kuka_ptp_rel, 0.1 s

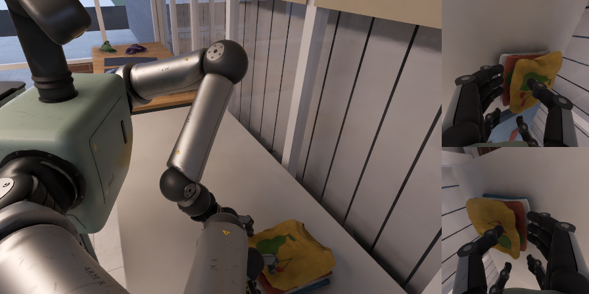R joints 101 44 -121 135 -47 -37 -33, 468 -112 112, 48 26 -84, -79 -28 -54, 41, tips 0 -30 145, 23 28 146, 0 28 147, -23 28 147. L joints 115 -17 -122 120 -74 -14 69, 426 -3 114, 52 17 -84, 75 37 54, 40, tips 0 30 145, 23 -28 147, 0 -28 147, -23 -28 147. Torso joints 739. Base. Camera 358 -500 754, 1 83 -55, 100 -1 1

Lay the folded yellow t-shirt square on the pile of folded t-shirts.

R: PTP_REL {A1 0.69, A2 -0.23, A3 0.40, A4 0.00, A5 -0.97, A6 1.27, A7 1.04}
R: GRIP(45.7)
R: SET_thumb({thumb_x 0.0, thumb_y -2.0, thumb_z 0.0})
R: SET_middle({middle_x 0.0, middle_y 1.2, middle_z 0.0})
L: PTP_REL {A1 0.39, A2 0.93, A3 0.63, A4 0.22, A5 0.29, A6 0.73, A7 -0.78}
L: GRIP(45.5)
L: SET_thumb({thumb_x 0.0, thumb_y 2.0, thumb_z 0.0})
L: SET_index({index_x 0.0, index_y -1.1, index_z 0.0})
L: SET_ring({ring_x 0.0, ring_y -1.1, ring_z 0.0})
